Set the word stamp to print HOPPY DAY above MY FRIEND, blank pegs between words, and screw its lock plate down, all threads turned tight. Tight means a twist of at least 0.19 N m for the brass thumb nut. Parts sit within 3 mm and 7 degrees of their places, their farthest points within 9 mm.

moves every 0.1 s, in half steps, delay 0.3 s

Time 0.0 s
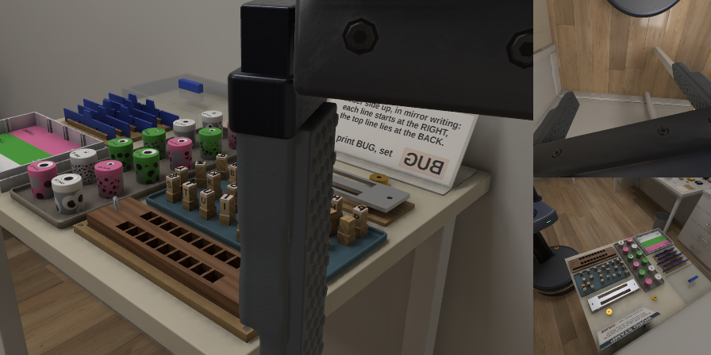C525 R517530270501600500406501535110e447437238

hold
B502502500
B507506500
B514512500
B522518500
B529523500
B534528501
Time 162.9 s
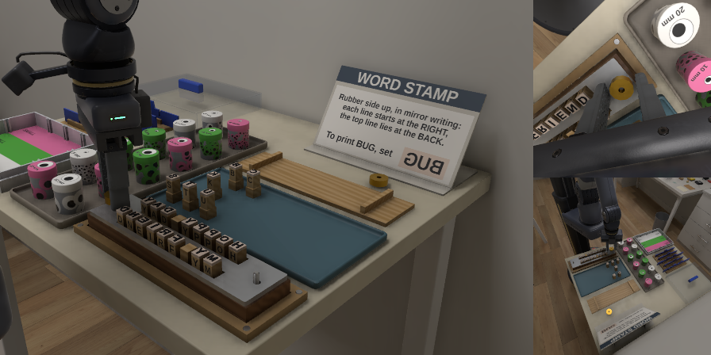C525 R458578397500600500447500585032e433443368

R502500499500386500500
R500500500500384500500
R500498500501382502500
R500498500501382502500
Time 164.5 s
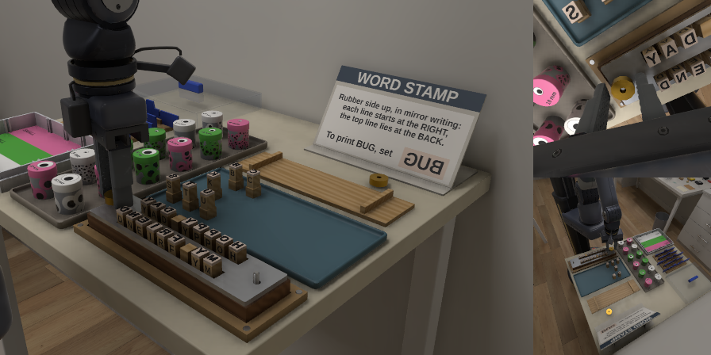C525 R458578397500600500557500418032e433443368

hold
hold
hold
R500500500500506500500
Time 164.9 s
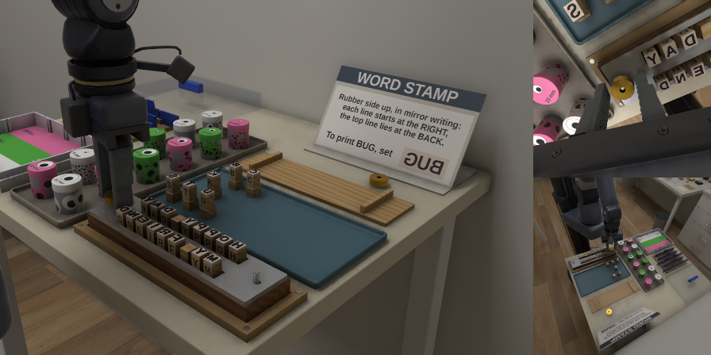C525 R458577397500600499558500419028e433443368

R500500500500528500500
R500500500500554500500
R500500500500582500500
R500500500500606500500
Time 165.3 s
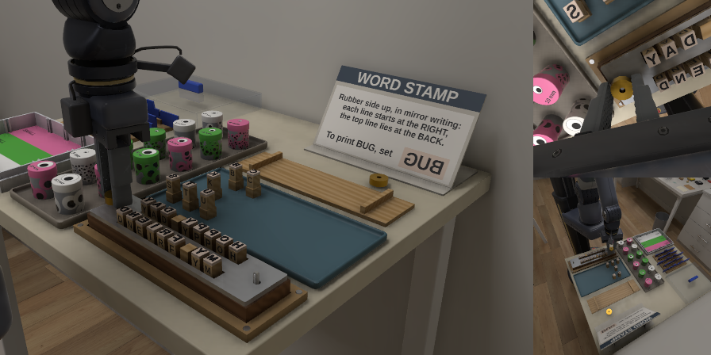C525 R458577397500600499557500418024e433443368

R500500500499616498500
R500500500499616498500
R500500500500616500500
R498500501500616500500
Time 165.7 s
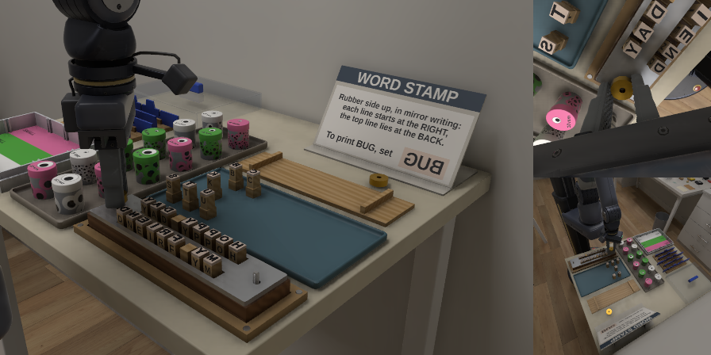C525 R458577397500600500501500400024e434443368

R500500500500616500500
R501500502500618500500
R501500502500616500500
R501500502500616500500
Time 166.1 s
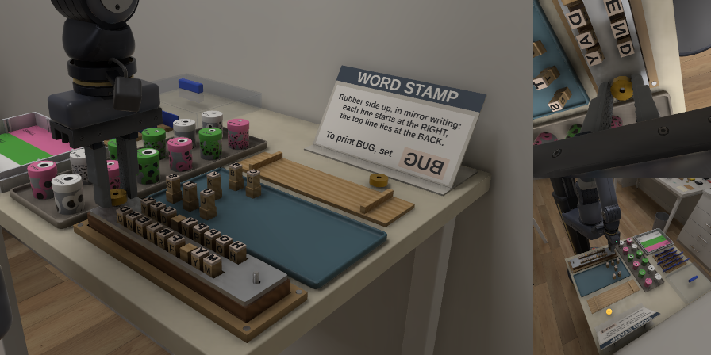C525 R458577396500600500424500435024e433443367

R501500502500616500500
R503500501500616500500
R503500501500616500500
R503500501499616498500
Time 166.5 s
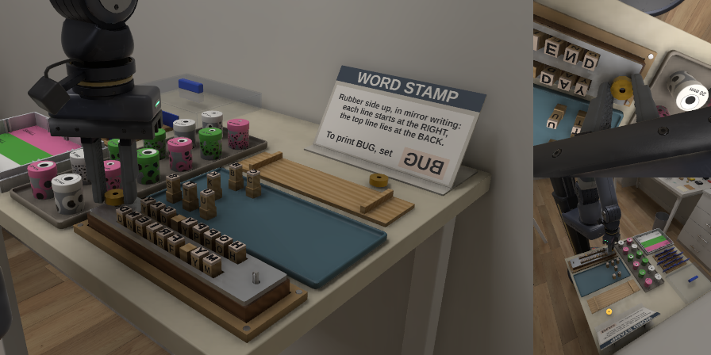C525 R458577396500600500402500518024e433443367

R503500501499614498500
R502500499500616500500
R502500499500616500500
R502500499500614500500
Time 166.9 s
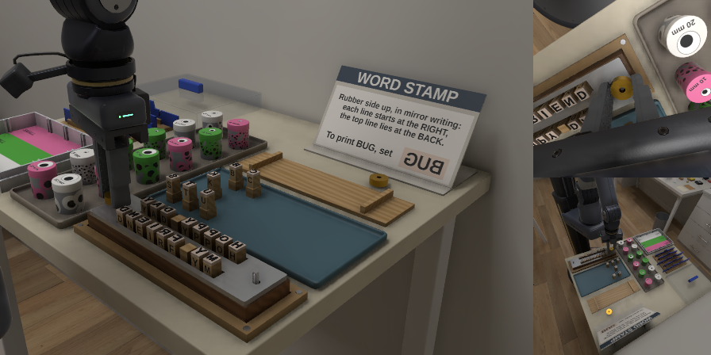C525 R458578397500600500452500588024e433443368

R502500499500614500500
R502500499498618501500
R502500499497616499500
R502502499499616498500
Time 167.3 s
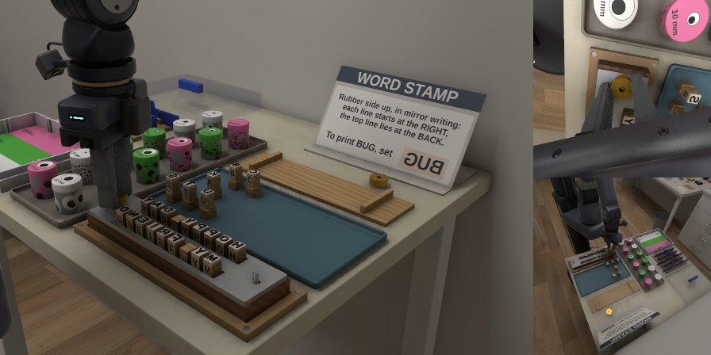C525 R458578397500600500536500593023e433443368

R500502500499618498500
R500500500500614500500
R502500499500594500500
R502500499498570501500
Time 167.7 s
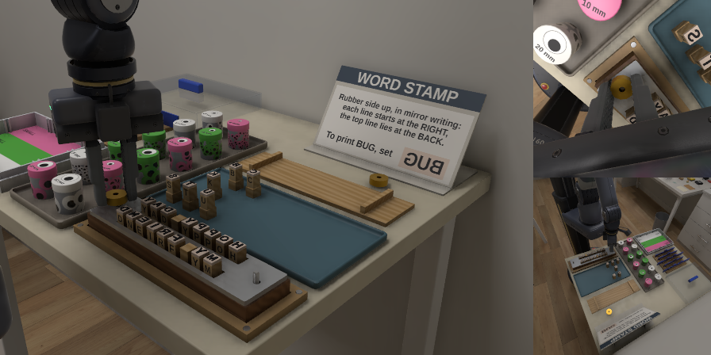C525 R458578397500600500595500531023e433443368

R502500499500538500500
hold
R500500500500502500500
hold
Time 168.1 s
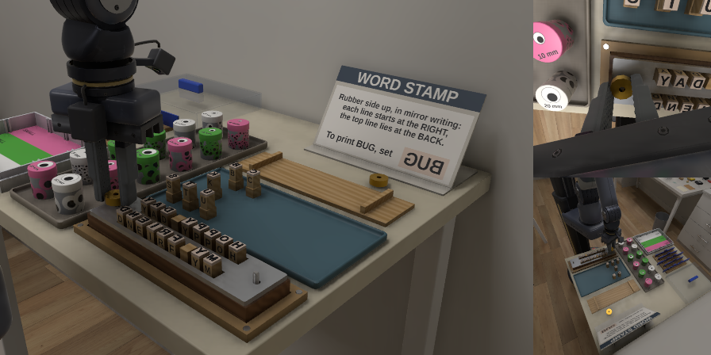C525 R458578397500600500592500461023e433443368

hold
R502500499500472500510
R502500499500442500509
R500500500500414500500
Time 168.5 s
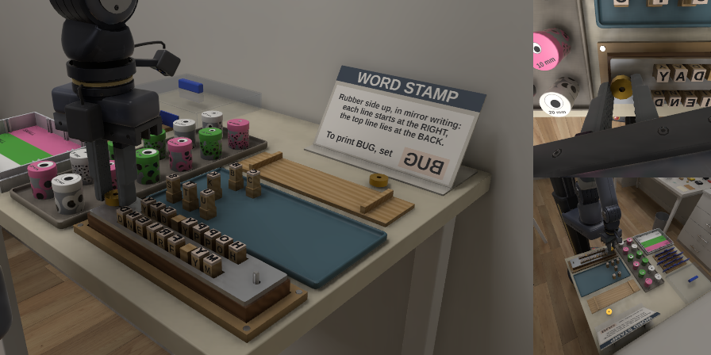C525 R458578397500600500590500456023e433443368

R500500500500394500500
R500500500501386502500
R499500498501386502500
R499500498500384500500
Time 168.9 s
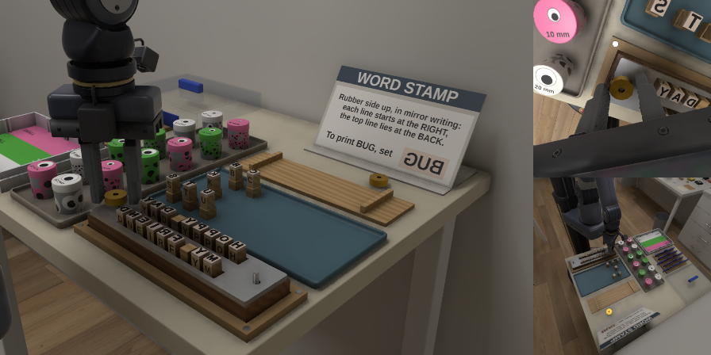C525 R458578397500600500600500505032e433443368

R500500500500384500500
R500500500501384502500
R500500500501384502500
R499498498500382500500
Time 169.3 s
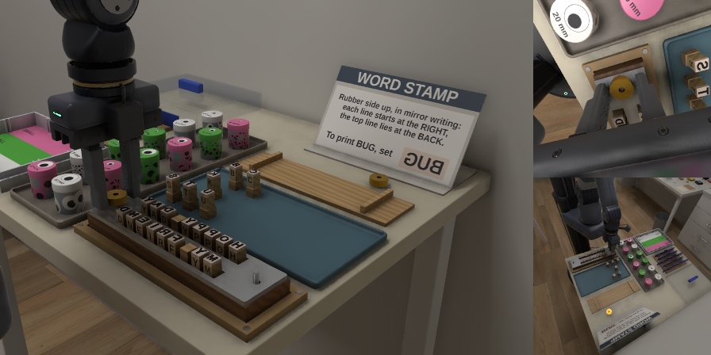C525 R458578397500600500560500580032e434443368

R499498498502382499500
R500500500503384501500
R502500499500386500500
R502500499500384500500
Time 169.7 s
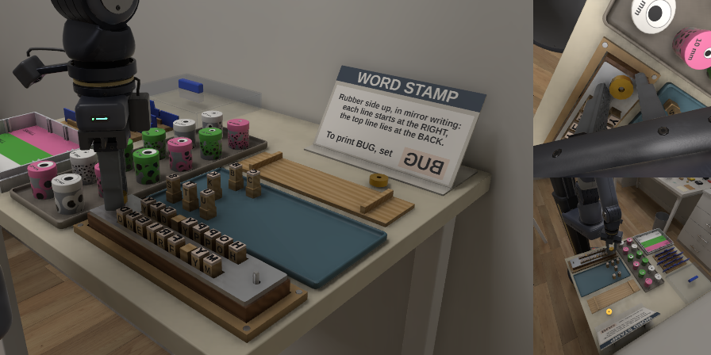C525 R458578397500600500476500597032e434443368

R500500500500384500500
R499500498500382500500
R499498498500382500500
R500498500501384502500
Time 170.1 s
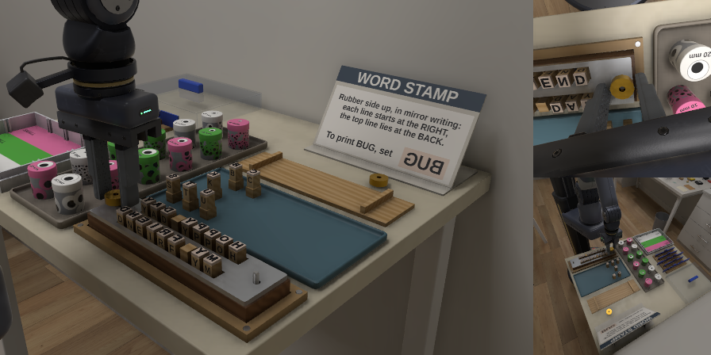C525 R458578397500600500410500544032e434443368

R500500500501386502500
R502500499500386500500
R501500497502384499500
R499500498503384501500
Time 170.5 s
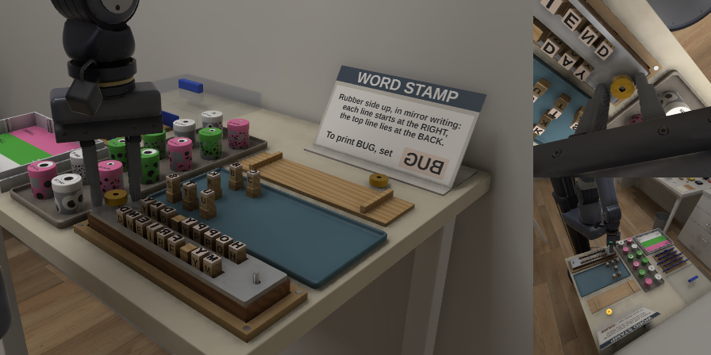C525 R458578397500600500410500457032e434443368

R500500500500384500500
R500498500500384500500
R500498500500388500500
R500500500500408500500
